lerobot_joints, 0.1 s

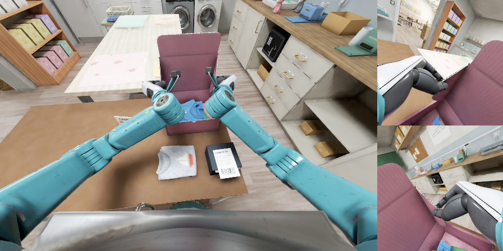R joints 42 15 -46 110 -27 -88 133, 605 -118 1049, 85 35 -39, 38 -93 1, 0, tips 16 36 124, 17 52 126, 7 44 63. L joints 49 15 -58 110 -29 -105 144, 578 114 1048, 90 -20 -38, -22 -98 0, 0, tips 17 -38 124, 17 -52 125, 6 -45 63. Torso joints 319. Base. Head 0 54. Camera 136 0 1365, 58 0 -81, 0 -100 0
{"right_j1.pos": 42.5, "right_j2.pos": 15.0, "right_j3.pos": -46.4, "right_j4.pos": 109.9, "right_j5.pos": -26.9, "right_j6.pos": -88.2, "right_j7.pos": 132.9, "right_grip.pos": 0, "right_thumb_x.pos": 16.4, "right_thumb_y.pos": 36.4, "right_thumb_z.pos": 124.3, "right_index_x.pos": 16.9, "right_index_y.pos": 51.5, "right_index_z.pos": 125.5, "right_middle_x.pos": 6.6, "right_middle_y.pos": 44.5, "right_middle_z.pos": 62.7, "left_j1.pos": 49.0, "left_j2.pos": 14.6, "left_j3.pos": -58.4, "left_j4.pos": 109.6, "left_j5.pos": -29.1, "left_j6.pos": -105.0, "left_j7.pos": 144.2, "left_grip.pos": 0, "left_thumb_x.pos": 17.0, "left_thumb_y.pos": -38.2, "left_thumb_z.pos": 124.4, "left_index_x.pos": 17.0, "left_index_y.pos": -51.9, "left_index_z.pos": 125.4, "left_middle_x.pos": 6.4, "left_middle_y.pos": -44.8, "left_middle_z.pos": 63.1, "t1.pos": 319.2, "forward.pos": 0.0, "left.pos": 0.0, "turn_left.pos": 0.0, "pan.pos": -0.1, "tilt.pos": 54.4}

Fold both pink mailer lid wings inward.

{"right_j1.pos": 41.7, "right_j2.pos": 15.5, "right_j3.pos": -46.8, "right_j4.pos": 110.4, "right_j5.pos": -26.5, "right_j6.pos": -87.5, "right_j7.pos": 132.9, "right_grip.pos": 0, "right_thumb_x.pos": 14.7, "right_thumb_y.pos": 50.6, "right_thumb_z.pos": 119.3, "right_index_x.pos": 18.5, "right_index_y.pos": 41.7, "right_index_z.pos": 121.6, "right_middle_x.pos": 6.6, "right_middle_y.pos": 44.6, "right_middle_z.pos": 62.7, "left_j1.pos": 47.5, "left_j2.pos": 13.1, "left_j3.pos": -58.1, "left_j4.pos": 108.9, "left_j5.pos": -30.9, "left_j6.pos": -104.0, "left_j7.pos": 143.7, "left_grip.pos": 0, "left_thumb_x.pos": 17.0, "left_thumb_y.pos": -49.5, "left_thumb_z.pos": 120.3, "left_index_x.pos": 18.7, "left_index_y.pos": -40.6, "left_index_z.pos": 120.9, "left_middle_x.pos": 6.4, "left_middle_y.pos": -44.8, "left_middle_z.pos": 63.1, "t1.pos": 319.1, "forward.pos": 0.0, "left.pos": 0.0, "turn_left.pos": 0.0, "pan.pos": -0.1, "tilt.pos": 54.4}
